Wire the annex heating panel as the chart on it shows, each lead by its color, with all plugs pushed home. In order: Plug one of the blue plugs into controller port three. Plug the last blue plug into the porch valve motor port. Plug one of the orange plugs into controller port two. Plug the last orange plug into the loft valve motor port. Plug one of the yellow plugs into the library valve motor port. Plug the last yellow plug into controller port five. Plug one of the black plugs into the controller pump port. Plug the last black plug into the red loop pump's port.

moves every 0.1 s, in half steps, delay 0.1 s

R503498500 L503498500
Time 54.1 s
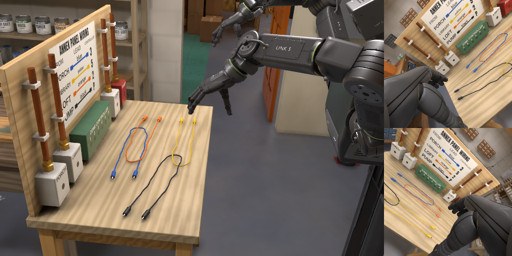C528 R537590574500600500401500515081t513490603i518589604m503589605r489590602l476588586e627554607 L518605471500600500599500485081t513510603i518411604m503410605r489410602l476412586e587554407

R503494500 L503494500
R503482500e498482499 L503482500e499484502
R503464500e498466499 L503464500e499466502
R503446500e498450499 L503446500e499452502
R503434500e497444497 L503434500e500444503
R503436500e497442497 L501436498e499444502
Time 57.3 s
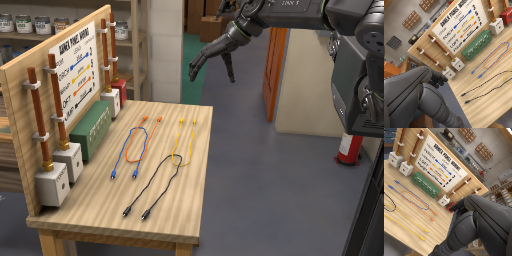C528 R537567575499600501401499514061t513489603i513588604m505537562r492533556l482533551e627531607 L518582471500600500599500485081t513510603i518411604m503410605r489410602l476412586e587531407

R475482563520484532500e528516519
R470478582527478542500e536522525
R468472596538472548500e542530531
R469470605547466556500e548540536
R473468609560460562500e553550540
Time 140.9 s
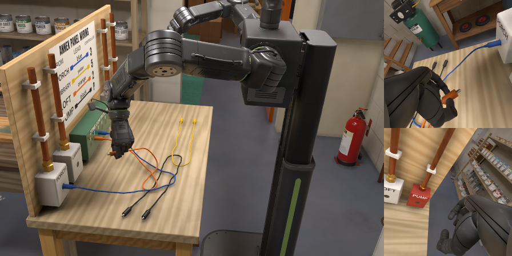C528 R472623640493599490419500558013t514522590i514557592m505536562r492533556l482533550e556575677 L447659495480597514457479588002t514472590i515452592m506463553r492464547l482465543e488567467

L501498496500498500500
hold
hold
B500499499
B500496492
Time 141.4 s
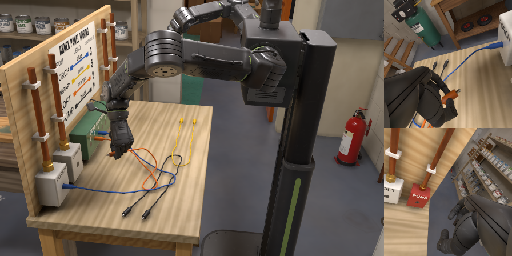C528 R472623640493599490419500559013t514522590i514557592m505536562r492533556l482533550e556575677 L447659494480597514456479587002t514472590i515452592m506463553r492464547l482465543e488567467

B499489480
B498481466
B497473453
L505496510 B496468442
B496464434
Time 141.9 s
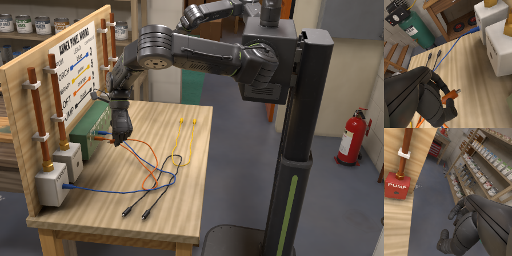C528 R489623665492599492428500570013t514522590i514557592m505536562r492533556l482533550e578576690 L443659525483597516469479593002t514472590i515452592m506463553r492464547l482465543e480567492

B495461429
B495460428
B495461429
B495464434
B496468442
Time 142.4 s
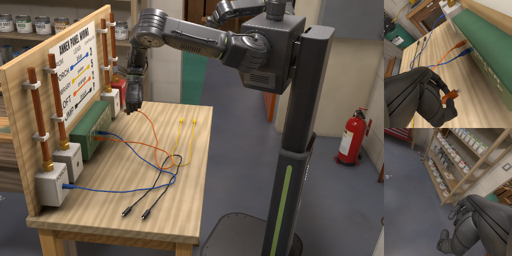C528 R530624706490599494449500586013t514522590i514557592m505536562r492533556l482533550e621575706 L449659582487597520494479598002t514472590i515452592m506463553r492464547l482465543e475567541

B497473452
B498480465
B499489479
hold
hold
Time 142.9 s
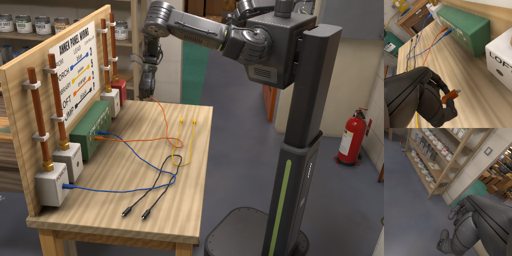C528 R551624719489599495459500591013t514522590i514557592m505536562r492533556l482533550e641575709 L456659606490597521506479598002t514472590i515452592m506463553r492464547l482465543e477568561

hold
hold
hold
hold
hold
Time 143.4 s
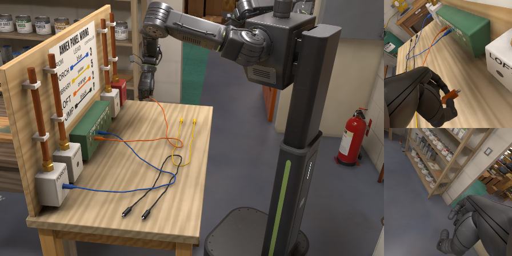C528 R550623719489599495459500591013t514522590i514557592m505536562r492533556l482533550e641575709 L456659605490597521505479598002t514472590i515452592m506463553r492464547l482465543e477568561

hold
L500506497
L501514498
L502522501
L502528501
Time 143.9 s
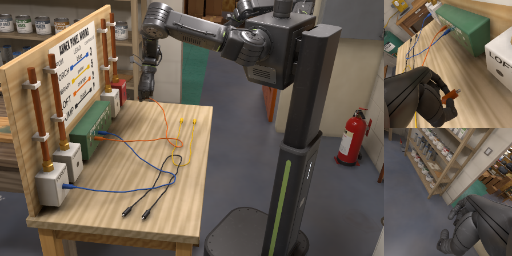C528 R550623719489599495459500591013t514522590i514557592m505536562r492533556l482533550e641575709 L456661605490597521505479598002t514472590i515452592m506463553r492464547l482465543e477569562

L502522501
hold
hold
hold
hold
L490502499
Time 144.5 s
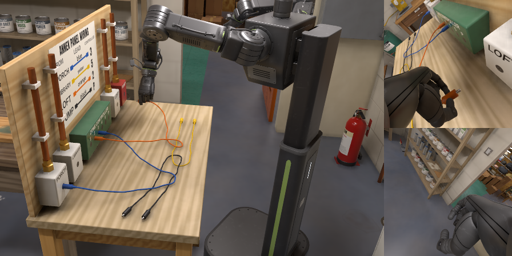C528 R550623719489599495459500591013t514522590i514557592m505536562r492533556l482533550e641575709 L456664606490597521505479598002t514472590i515452592m506463553r492464547l482465543e477571563

L474508499
L451518503501498498500
L431526504500498497500
L421526504500498497500
L422524505
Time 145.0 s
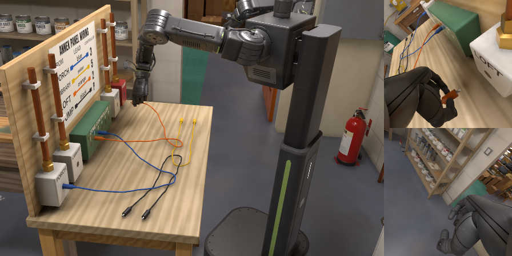C528 R550623719489599495459500591013t514522590i514557592m505536562r492533556l482533550e641575709 L446667607491597521504479598002t514472590i515452592m506463553r492464547l482465543e476576566

L436516504
L453508502
hold
hold
L496498499t503481489i504519485
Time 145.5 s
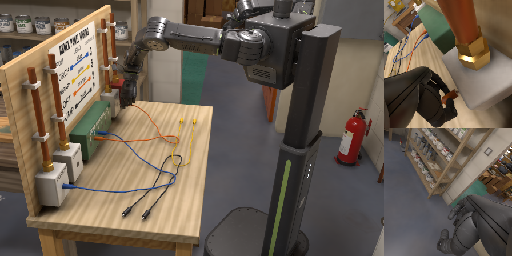C528 R550623719489599495459500591013t514522590i514557592m505536562r492533556l482533550e641575709 L437669607492597521504479598002t514472590i515452592m506463553r492464547l482465543e476581569

hold
hold
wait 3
L498498499
L494500498501498498500
L491500498
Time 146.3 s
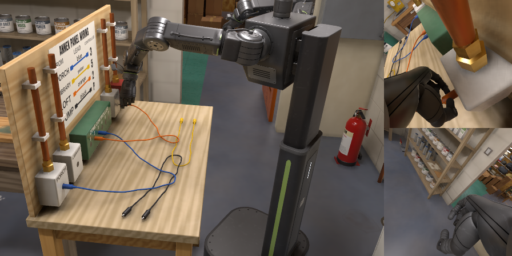C528 R550623719489599495459500591013t514522590i514557592m505536562r492533556l482533550e641575709 L436669608491597521504479598002t515472590i516452592m506463553r492464547l482465543e476581569

L491500498
L491500498
L491500498
hold
L494500498
